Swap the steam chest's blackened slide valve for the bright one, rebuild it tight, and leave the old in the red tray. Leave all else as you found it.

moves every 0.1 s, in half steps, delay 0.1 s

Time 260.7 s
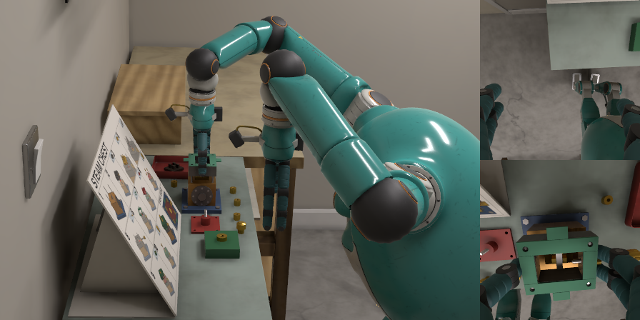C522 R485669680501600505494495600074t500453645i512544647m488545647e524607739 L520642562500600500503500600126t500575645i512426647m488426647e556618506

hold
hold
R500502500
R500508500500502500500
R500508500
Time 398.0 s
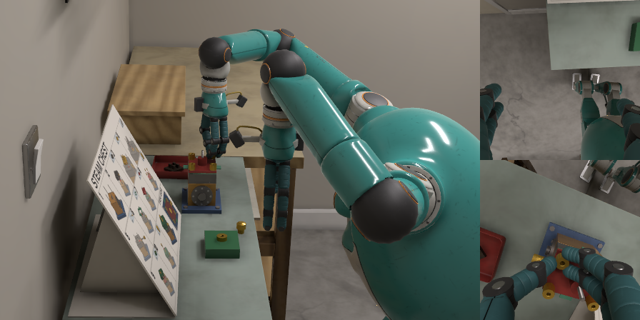C522 R490666689499600497540497409005t500488645i512510646m488510647e530619752 L521642562500600500503500600126t500575645i512426647m488426647e556618506

hold
R500500500
Rt500506498i500496499m500494498
Rt500502499i500499499m500498499
Rt500499500i500501500m500501500
Rt500498500i500502500m500502500
Rt500497500i500503500m500503500
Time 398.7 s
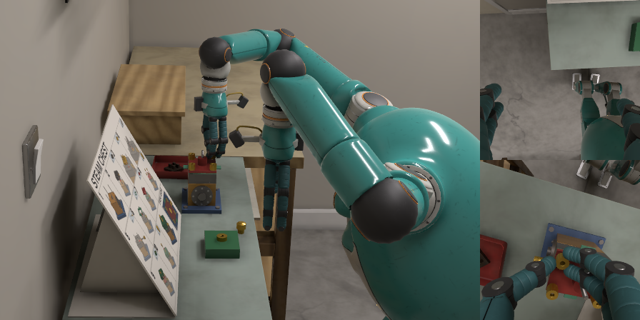C522 R490666689499600497537497407008t500487645i512512646m488512647e531618753 L521642562500600500503500600126t500575645i512426647m488426647e556618506

Rt500496500i500504500m500504500
Rt500493500i500509500m500510500
Rt500494500m500508500
Ri500505500m500505500
Rt500498500
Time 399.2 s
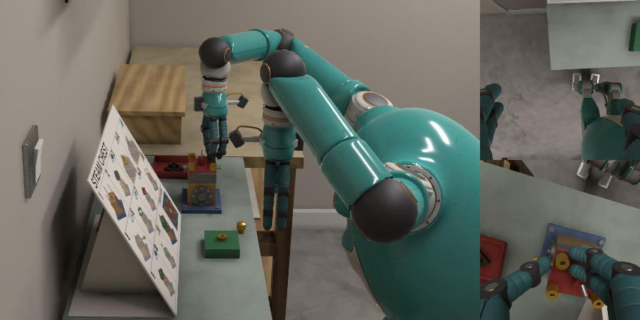C522 R490666689499600497537497407022t500480645i512519646m488520647e531618753 L521642562500600500503500600126t500575645i512426647m488426647e556618506

R500500500500498500500
R500500500502480501500
R501500498503460499500
R501500498503438499500
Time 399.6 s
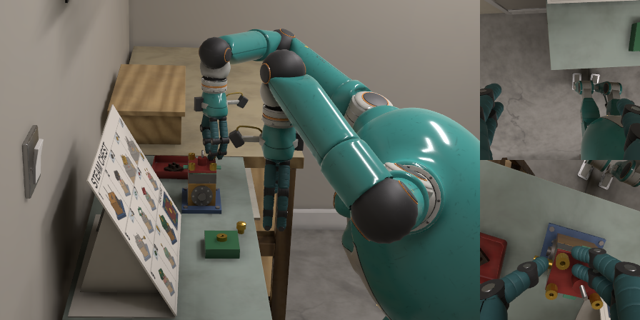C522 R490666689499600497542498409025t500478645i512521646m488521647e530619752 L521642562500600500503500600126t500575645i512426647m488426647e556618506

R499500497503424499500e493504496
R501502498502432501500
R501500498502452501500
R501500498502476501500
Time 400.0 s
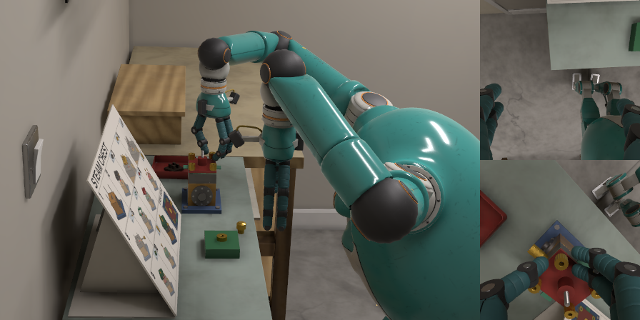C522 R490666688500600499580500440025t500478645i512521646m488521647e529620752 L521642562500600500503500600126t500575645i512426647m488426647e556618506

hold
R500500500
hold
R500500500
R498500487
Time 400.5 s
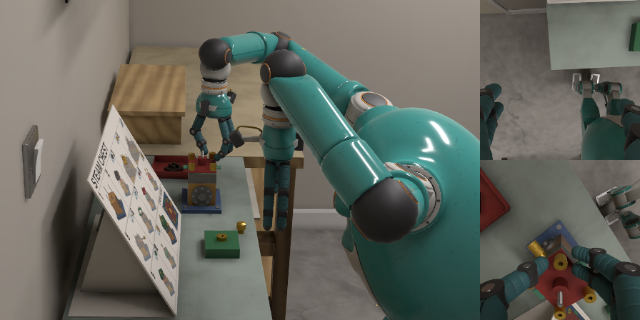C522 R490666688499600500586501449025t500478645i512521646m488521647e528620751 L521642562500600500503500600126t500575645i512426647m488426647e556618506

R499500477
R512500474
R525500479
R526500498
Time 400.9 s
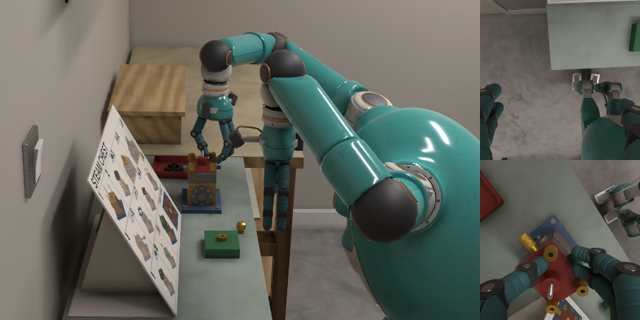C522 R492666684499600500586501449026t500477646i512521646m488521647e526620749 L520642561500600500503500600126t500575645i512426647m488426647e556618506

R523500517
R524502531t500506499
R522502539500502496500t500509498e531494526
R490502552t500514497e526500523
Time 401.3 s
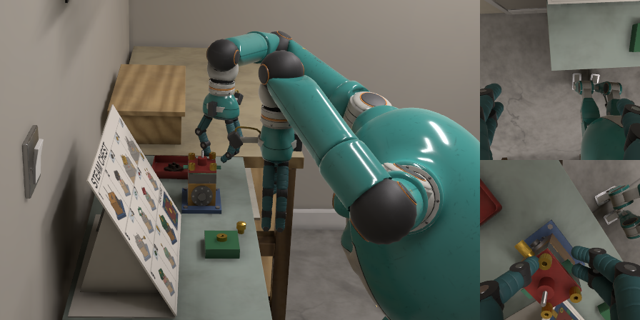C522 R495666687499600500586501449035t500469647i512521646m488521647e529620752 L520642561500600500503500600126t500575645i512426647m488426647e556618506

R454500555t500511497
R452502529t500502500
R472502494t500498501
R479500475t500497501
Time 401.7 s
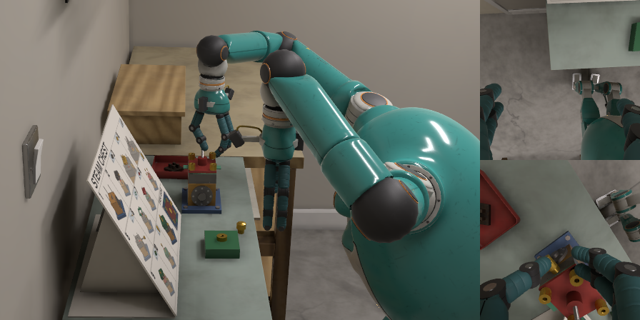C522 R489666695501600500586499449025t500481645i512521646m488526648e532621755 L521642562500600500503500600126t500575645i512426647m488426647e556618506

R483500464m500492498
R511500447m500487497
R543500441t500499500m500487497
R546498470m500496499
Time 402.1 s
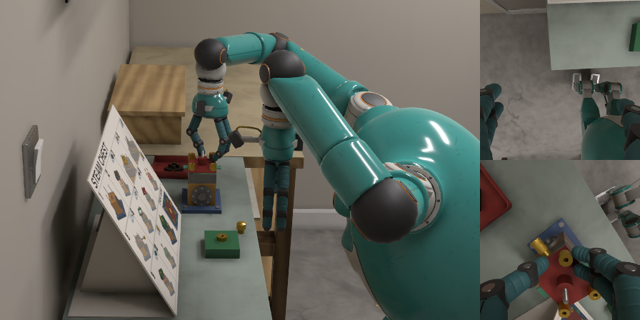C522 R490666686500600500586499449025t500479645i512521647m488521646e527620751 L520642561500600500503500600126t500575645i512426647m488426647e556618506

R530498507m500501500
R524502527t500506499m500503501
R521502537t500510498
R489502549t500513497e526500523
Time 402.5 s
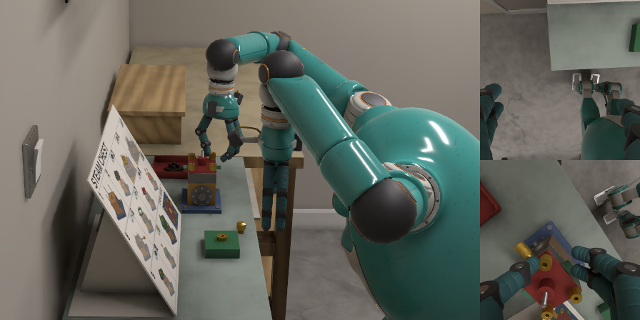C522 R495666687500600500586500449034t500469647i512521647m488520646e529620752 L520642562500600500503500600126t500575645i512426647m488426647e556618506

R454500555t500511497
R452500529t500502500
R472502494t500498501
R482500474m500496499
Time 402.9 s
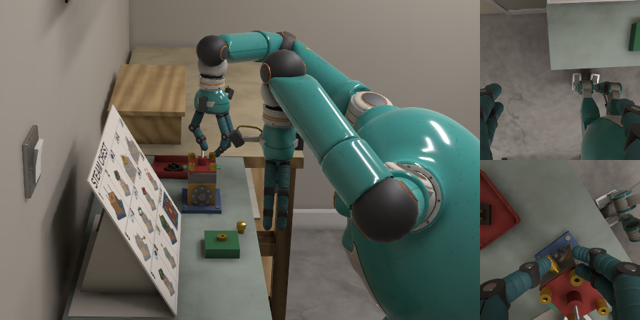C522 R489666695501600500586499449026t500481645i512521647m488526648e532621755 L521642562500600500503500600126t500575645i512426647m488426647e556618506

R483500464m500492498
R511502447t500499500m500487498
R542500439m500487497
R547498468m500496499
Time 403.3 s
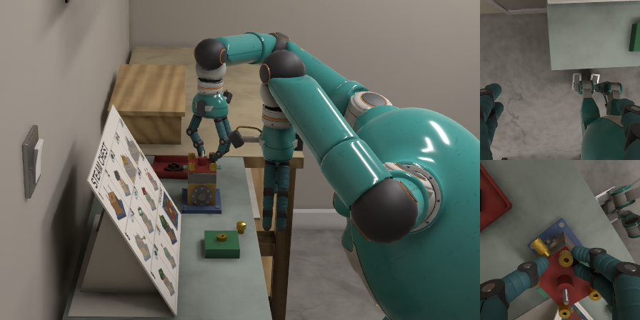C522 R490666686501600500586499449025t500478645i512521647m488521647e528620751 L520642561500600500503500600126t500575645i512426647m488426647e556618506

R530498507m500501500
R524502527
R520502538t500510498
R491502550t500513497
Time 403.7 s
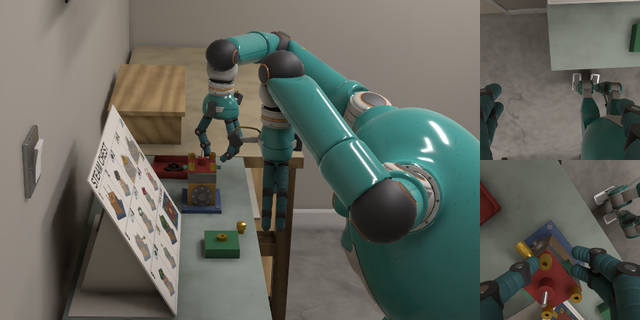C522 R495666687500600500586500449034t500469647i512521647m488520646e529620752 L520642561500600500503500600126t500575645i512426647m488426647e556618506

R454500555t500511497e516504516
R452502529t500502500
R472500494t500498501
R479500475
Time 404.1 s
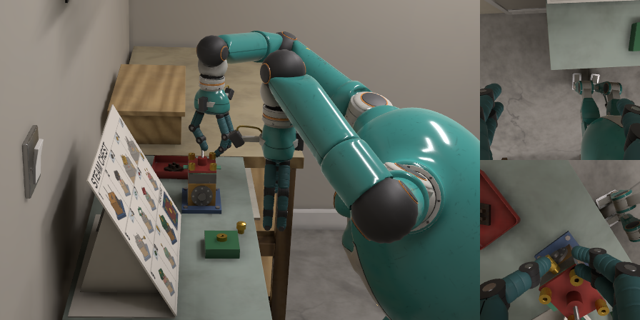C522 R489666695501600500586499449026t500481645i512521647m488526647e532621755 L521642562500600500503500600126t500575645i512426647m488426647e556618506

R483500464m500492499
R511500447m500487498
R544500440m500487498
R547500468m500496499
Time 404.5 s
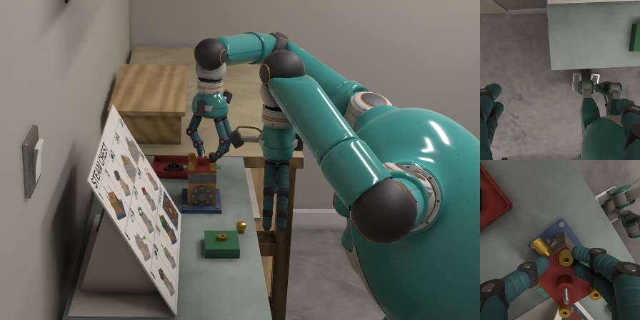C522 R490666686500600500586499449025t500479645i512521647m488521647e527620751 L520642561500600500503500600126t500575645i512426647m488426647e556618506

R530500507m500501500
R523500529
R522502539t500510498
R491502550t500513497e526500523
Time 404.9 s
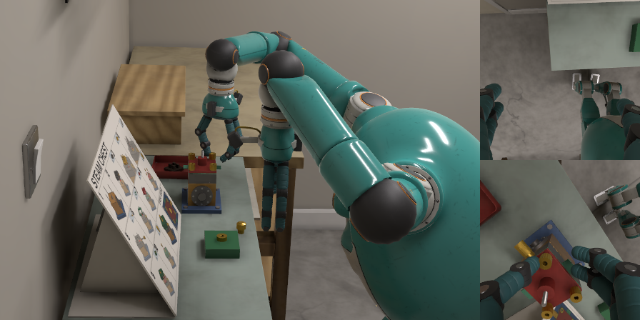C522 R495666687500600500586500449034t500469647i512521647m488520646e529620752 L520642561500600500503500600126t500575645i512426647m488426647e556618506

R454500555t500511497
R452500529t500502499
R473502495t500498501
R479500475
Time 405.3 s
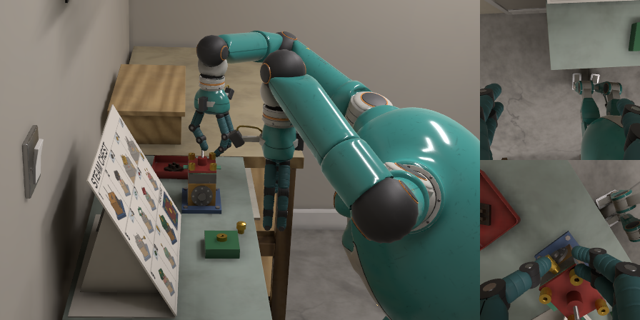C522 R489666695501600500586499449025t500481644i512521647m488526647e532621755 L521642562500600500503500600126t500575645i512426647m488426647e556618506

R483500464m500493499
R511502447t500499500m500487498
R542502439t500499500m500487497
R547498468m500496499
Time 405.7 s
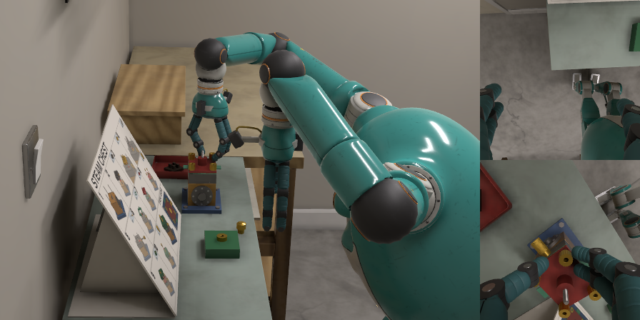C522 R490666686500600500586499449025t500479645i512521647m488521647e528621751 L520642561500600500503500600126t500575645i512426647m488426647e556618506

R530498507m500501500
R523500529t500506499
R522502535t500510498
R502502530t500513497
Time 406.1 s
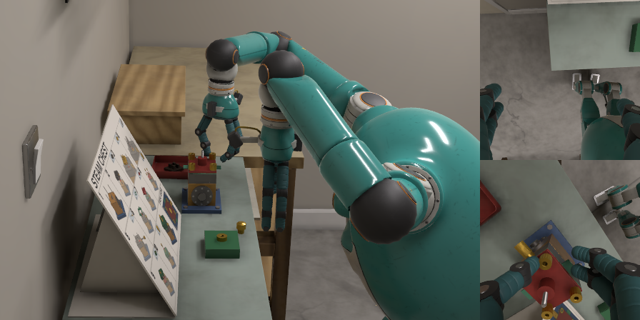C522 R495666687500600500586500449034t500469647i512521647m488520646e529620752 L520642561500600500503500600126t500575645i512426647m488426647e556618506

R474500522t500512497e504498502
R467500502t500503499
R479500484t500498500
R492500485t500497501
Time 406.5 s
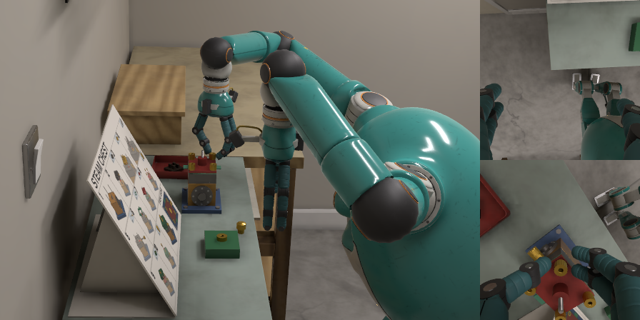C522 R491666690500600500586499449022t500481644i512521647m488520646e530620753 L520642562500600500503500600126t500575645i512426647m488426647e557618506

Rt500497501
hold
hold
R509502521
R512502541
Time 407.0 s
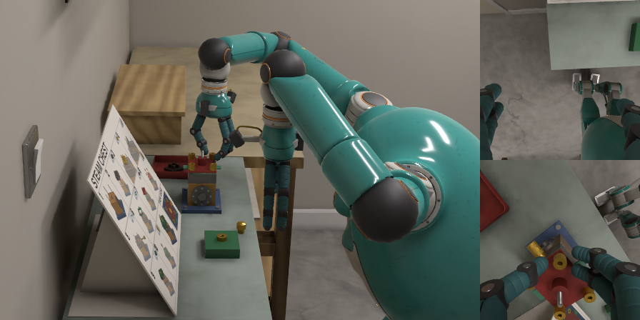C522 R491666688500600500586500449026t500478645i512521647m488520646e528620751 L521642562500600500503500600126t500575645i512426647m488426647e556618506

R499502540
R479500525
R476500503
R480500482
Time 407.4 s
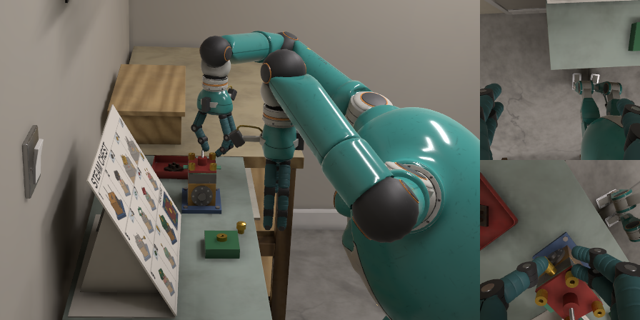C522 R490666696500600499586500449026t500478645i512521647m488521646e533621756 L521642562500600500503500600126t500575645i512426647m488426647e557618506

R481500472m500498500
R483500461
R508500443501502503500m500490498
R541500438m500488498e485484478
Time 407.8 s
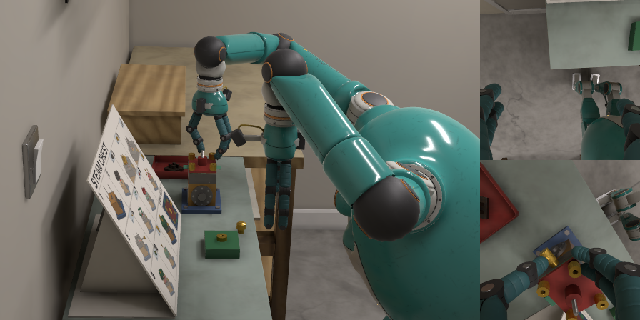C522 R488666691501600500586499450030t500478645i512521647m488530648e529621752 L521642562500600500503500600126t500575645i512426647m488426647e557618506

R546498470m500496499
R530498507m500499500
R523502529t500506499m500501500
R520502538t500510498
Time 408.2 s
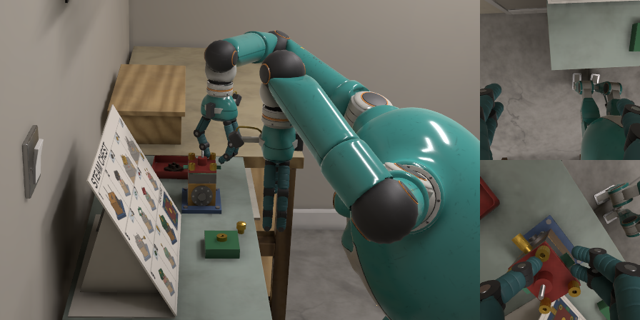C522 R494666684499600500586501449034t500470647i512521647m488519646e528619750 L520642561500600500503500600126t500575645i512426647m488426647e557618506

R490502552t500514497
R454500555t500511497m500501500
R452502529t500502499
R472502494t500498501
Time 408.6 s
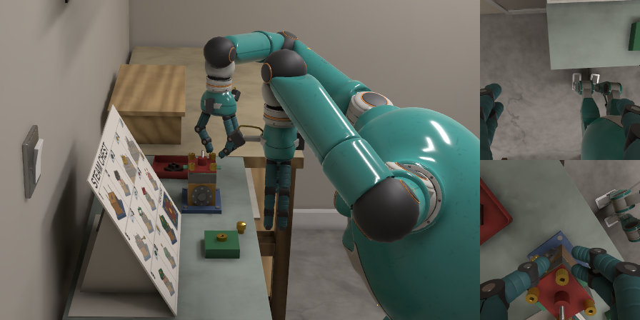C522 R491666694500600500586500449023t500481645i512521647m488520646e532621755 L521642562500600500503500600126t500575645i512426647m488426647e557618506

R479500475t500497501
R483500464m500493499
R511502447m500487498e482490479
R544500440t500499500m500487497e486484479
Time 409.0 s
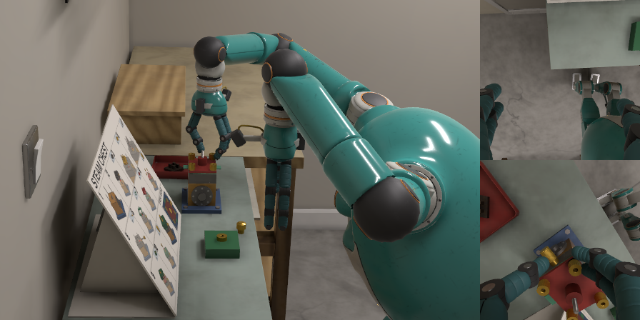C522 R488666691501600500586500450029t500479645i512521647m488530648e528621752 L521642562500600500503500600126t500575645i512426647m488426647e557618506

R546498470m500496499
R530498507m500501500
R523502529
R520502538t500510498m500502501
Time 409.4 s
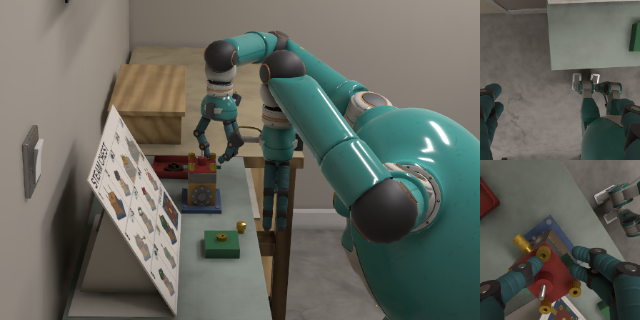C522 R494666684499600500586501449033t500470647i512521647m488519646e528619750 L520642561500600500503500600126t500575645i512426647m488426647e556618506

R491502550t500513498
R454500555t500511498
R452502529t500502500
R472500494t500498500
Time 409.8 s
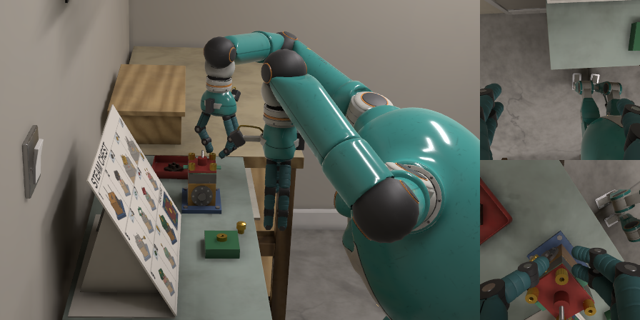C522 R491666694500600500586500449024t500480645i512521647m488521647e532621755 L521642562500600500503500600126t500575645i512426647m488426647e556618506

R479500475
R483500464m500492498
R512502448m500487497e482490479
R543500441m500487497e487486482
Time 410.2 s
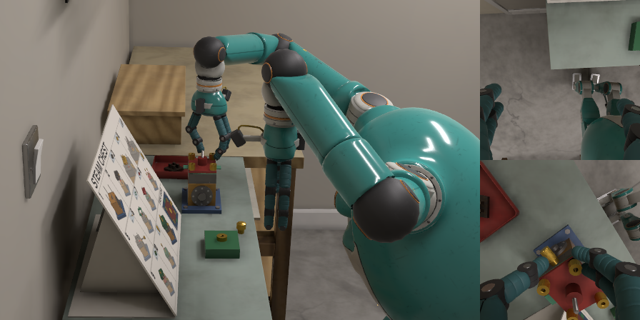C522 R487666691501600500586500450030t500478645i512521647m488530648e528622752 L521642562500600500503500600126t500575645i512426647m488426647e556618506

R546498470m500496499e500490496
R530500507m500501500e516496513
R524502527m500502501
R521502537t500510498m500502501
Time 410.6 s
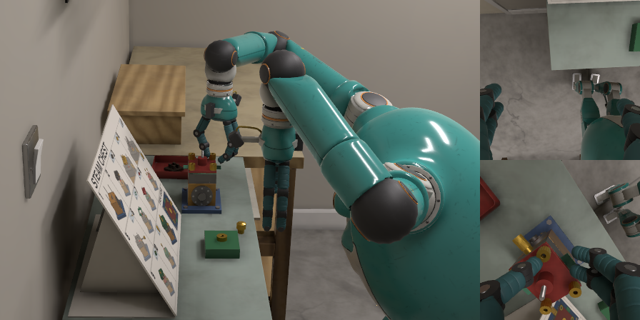C522 R494666684499600500586501449033t500470647i512521647m488519646e528619750 L520642561500600500503500600126t500575645i512426647m488426647e556618506

R489502549t500513498
R454500555t500511498
R452502529t500502500
R472500494t500498500
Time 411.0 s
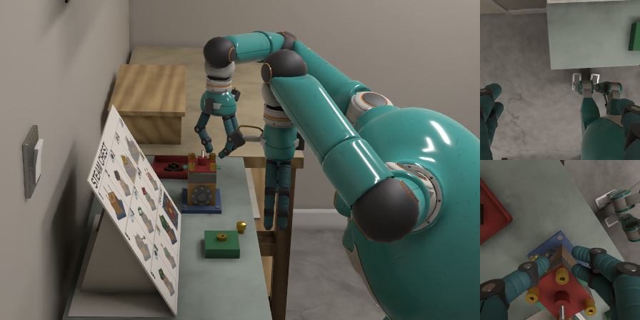C522 R491666694500600500586500449023t500480645i512521647m488521647e532621755 L521642562500600500503500600126t500575645i512426647m488426647e556618506

R479500475
R483500464m500492498
R511500447m500487497
R544500440m500487497e486484479
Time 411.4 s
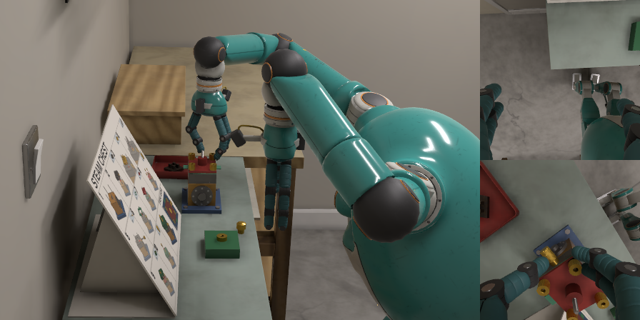C522 R487666691501600500586500450029t500479645i512521647m488530648e528622752 L521642562500600500503500600126t500575645i512426647m488426647e556618506

R547498468m500496499
R530500507m500501500
R524502527m500502501
R522502539t500510499m500502501
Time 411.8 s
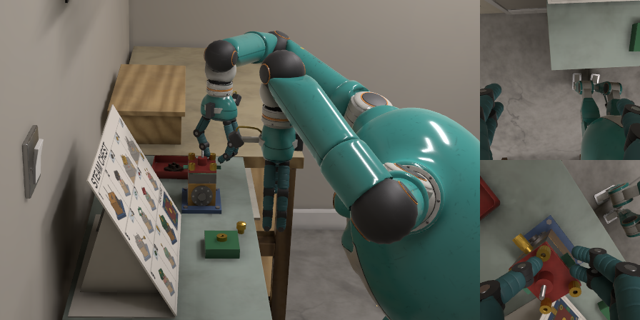C522 R494666684499600500586501449033t500470647i512521647m488519646e528619750 L520642561500600500503500600126t500575645i512426647m488426647e556618506

R491502550t500513498
R454500555t500511498
R452502529t500502499
R472502494t500498500
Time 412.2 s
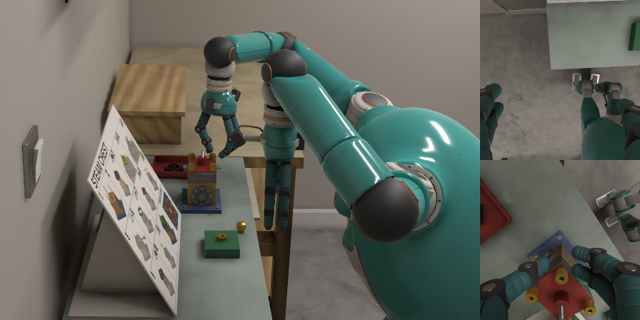C522 R491666694500600500586500449023t500480645i512521647m488521647e532621755 L521642562500600500503500600126t500575645i512426647m488426647e556618506

R479500475
R481500467m500492499
R502502467m500487497
R525502475m500486497e500490496
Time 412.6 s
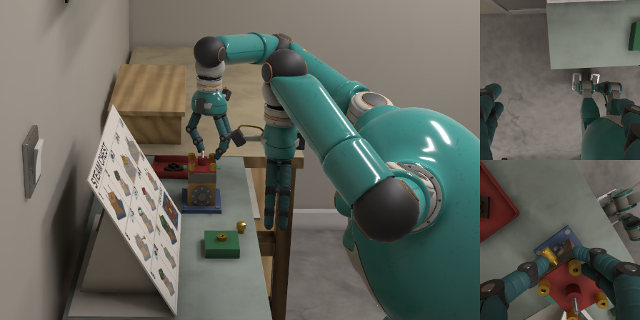C522 R487666691501600500586499450030t500479645i512521647m488530649e528622752 L521642562500600500503500600126t500575645i512426647m488426647e556618506

R524498486m500493498
R508498498m500500501
Rm500503501
hold
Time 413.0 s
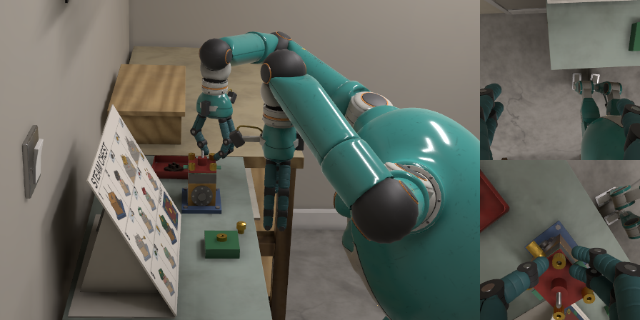C522 R491666688500600500586500449024t500479645i512521646m488518646e528620751 L521642562500600500503500600126t500575645i512426647m488426647e556618506

hold
hold
R498500487
R497500476
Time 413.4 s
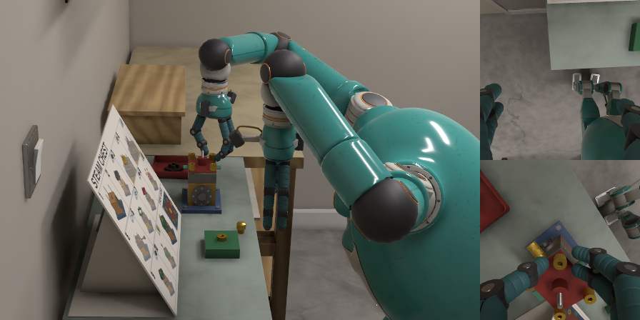C522 R491666688500600500586500449025t500479645i512521646m488521647e528620751 L521642562500600500503500600126t500575645i512426647m488426647e556618506

R510500473
R525500479
R526500498
R523500517
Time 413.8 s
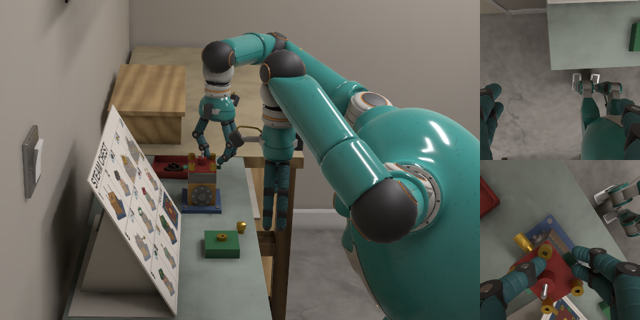C522 R493666683499600500586501449030t500474646i512521647m488521647e526620749 L520642561500600500503500600126t500575645i512426647m488426647e556618506

R524500531t500506499
R523502542t500509498
R493502555t500514498
R455500558t500512498
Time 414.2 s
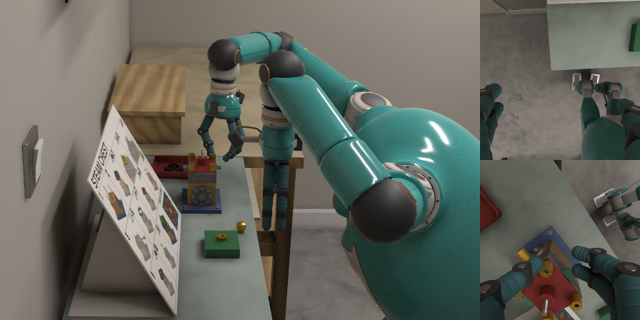C522 R496666690500600500586500449029t500475646i512521646m488521647e530620753 L521642562500600500503500600126t500575645i512426647m488426647e556618506

R453502527t500502500e501502503
R472502494t500498500
R479500475t500496500
R481500464m500495499
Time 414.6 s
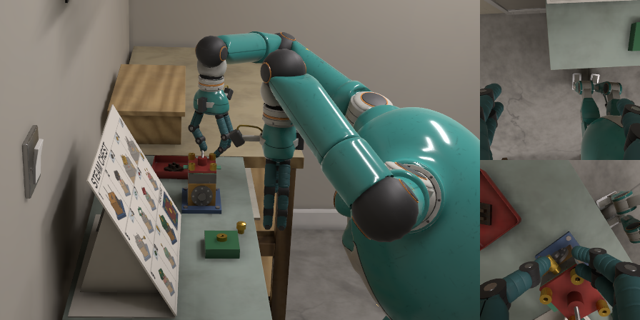C522 R489666695501600501586499449026t500480645i512521646m488525647e531621754 L521642562500600500503500600126t500575645i512426647m488426647e556618506

R497500455m500493499
R521500466499500502500m500487497
R525500491499480502500
R510500510499458502500m500499500
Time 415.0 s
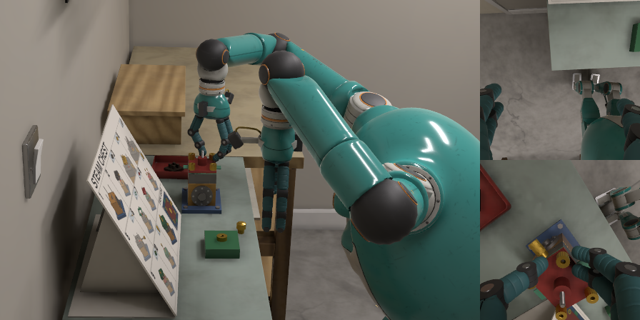C522 R490666688500600500588500452025t500478645i512521646m488520646e528621751 L520642561500600500503500600126t500575645i512426647m488426647e557618506

R499502511500446500500m500502500
R496502503501448498500m500502501e500500500
R498500499501468498500
hold
